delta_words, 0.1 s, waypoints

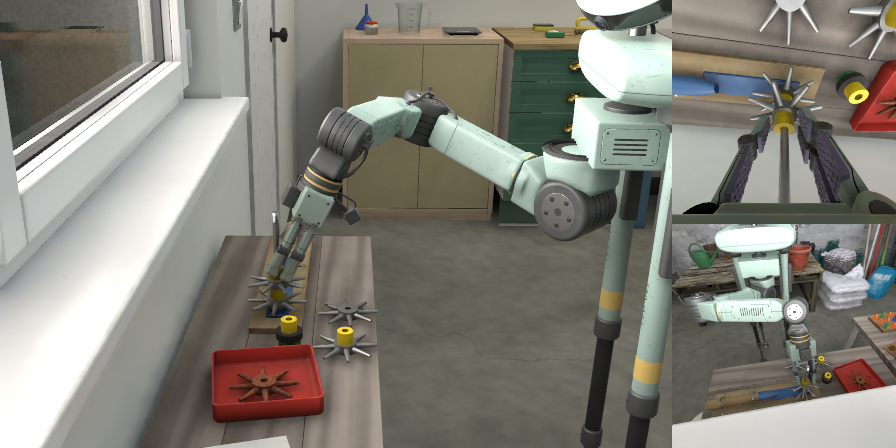R -92 541 1273, -43 90 -4, 10 0 -100, 36. Base. Camera 644, 0 35 94, 100 0 0

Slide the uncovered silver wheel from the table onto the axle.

R right 2 up 2 B500501500
